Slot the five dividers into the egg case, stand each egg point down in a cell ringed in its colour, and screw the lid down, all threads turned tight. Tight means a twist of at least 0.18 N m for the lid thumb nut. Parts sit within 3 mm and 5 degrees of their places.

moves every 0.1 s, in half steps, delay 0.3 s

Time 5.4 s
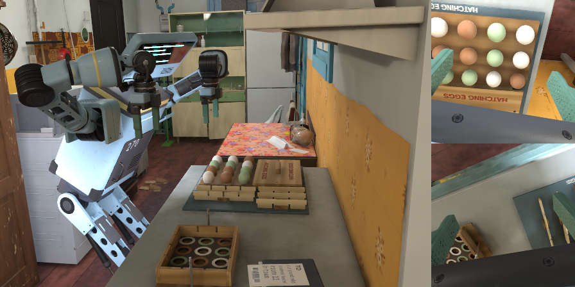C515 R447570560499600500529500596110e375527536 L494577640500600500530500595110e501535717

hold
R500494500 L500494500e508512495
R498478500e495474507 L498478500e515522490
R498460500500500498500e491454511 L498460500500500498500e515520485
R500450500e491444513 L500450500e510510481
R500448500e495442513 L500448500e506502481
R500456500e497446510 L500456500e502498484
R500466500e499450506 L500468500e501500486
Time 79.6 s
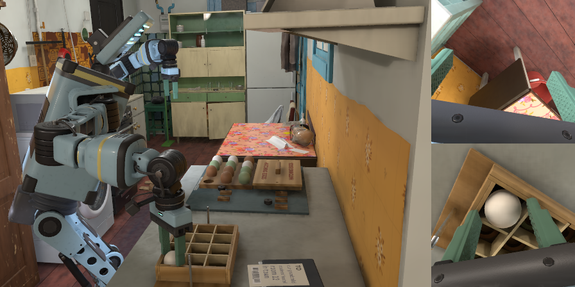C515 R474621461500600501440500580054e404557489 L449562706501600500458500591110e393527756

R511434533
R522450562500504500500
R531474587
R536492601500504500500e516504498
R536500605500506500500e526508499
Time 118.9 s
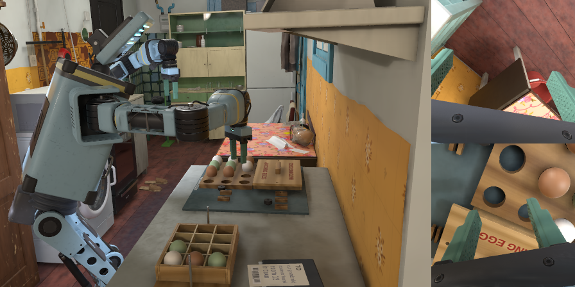C515 R519607604499600500450500587054e485557536 L449562706500600500458500591110e393527755

R526524578500502498500
R515534547
R508530517
R502518502
hold
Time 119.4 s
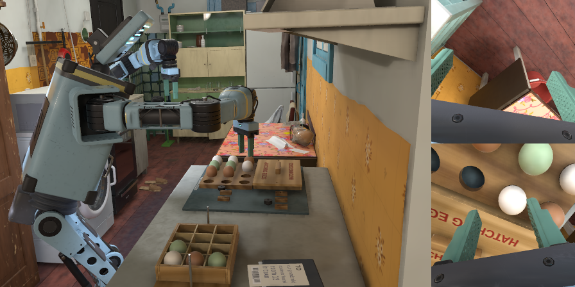C515 R528610630500600499452500588054e493557562 L449562706500600500458500591110e393527756

hold
hold
R500512500
R500522498
R500532500
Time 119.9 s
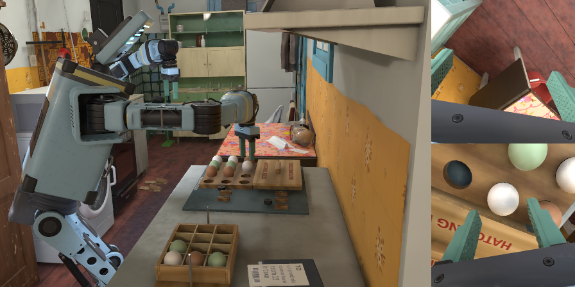C515 R529614632500600500452500588054e493559564 L449562706501600500458500591110e393527755

R502534500
R500534500
R500526500
hold
R500504500
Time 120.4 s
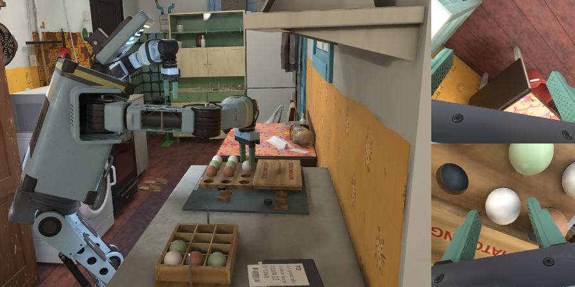C515 R529620632500600500452500588054e493562565 L449562706501600500458500591110e393527756

hold
R500500500500500500485
hold
hold
hold
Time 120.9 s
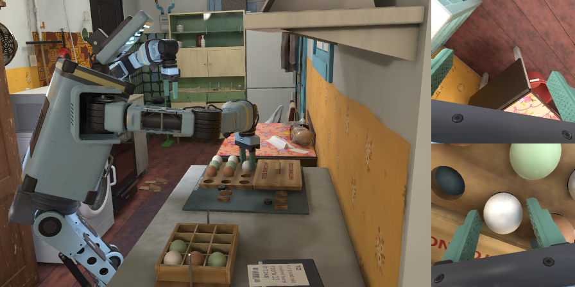C515 R529624632500600500452500588054e493564565 L449562706501600500458500591110e393527756

R500492500
R500480500500500500496
R500468500
R500460500e502476498
R500454496e501472494
R497450490
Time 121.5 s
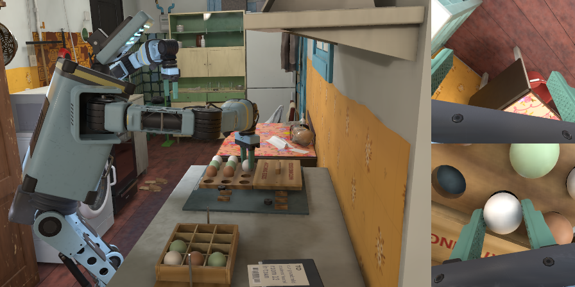C515 R529622632500600500452500588042e493563565 L449562706500600500458500591110e393527756

R495454468
R491466433
R487478405500498502500
R484488393500496502500
R484494393500496500500e469494405
